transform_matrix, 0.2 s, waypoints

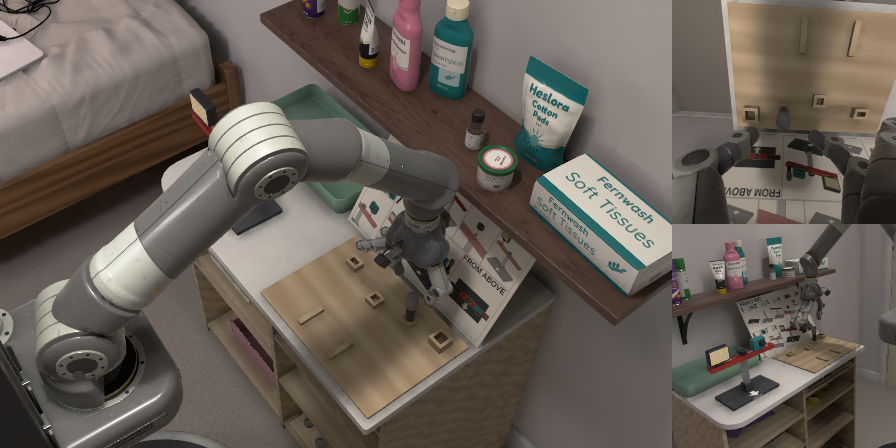R 638 -61 143, 0 0 -100, -5 100 0, 66, tips 0 -46 175, 30 123 158, 0 43 178, -30 122 159. Camera 8 -733 1371, 36 54 -76, 83 -56 0
matrix: -0.999 -0.054 -0.001 0.638 -0.054 0.999 0.000 -0.061 0.001 0.000 -1.000 0.143; gripper: 0.066; thumb: 0.000 -0.046 0.175; index: 0.030 0.123 0.158; middle: 0.000 0.043 0.178; ring: -0.030 0.122 0.159

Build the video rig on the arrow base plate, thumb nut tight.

matrix: -0.999 -0.053 -0.001 0.637 -0.053 0.999 0.000 -0.060 0.001 0.000 -1.000 0.141; gripper: 0.060; thumb: 0.000 -0.041 0.176; index: 0.030 0.125 0.157; middle: 0.000 0.039 0.178; ring: -0.030 0.125 0.157
